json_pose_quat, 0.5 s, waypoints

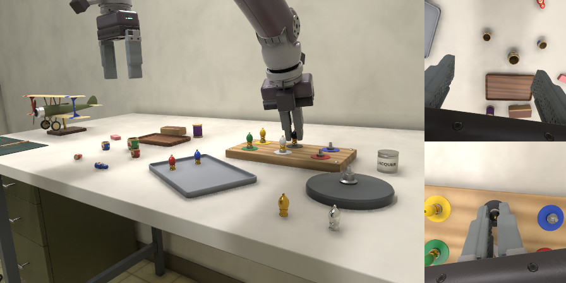R 709 -59 48, 38 7 -92, 40 -91 9, 12. L 484 234 189, 0 0 -100, 0 100 0, 94. Camera 103 -427 188, 68 70 -21, 71 -71 -4
{"right": {"position": [0.709, -0.059, 0.048], "rotation": [0.005, 0.958, 0.209, 0.197], "gripper": 0.012}, "left": {"position": [0.484, 0.234, 0.189], "rotation": [0.001, 0.000, -1.000, 0.000], "gripper": 0.094}}

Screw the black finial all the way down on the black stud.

{"right": {"position": [0.709, -0.059, 0.047], "rotation": [0.088, 0.772, 0.604, 0.176], "gripper": 0.024}, "left": {"position": [0.485, 0.234, 0.188]}}
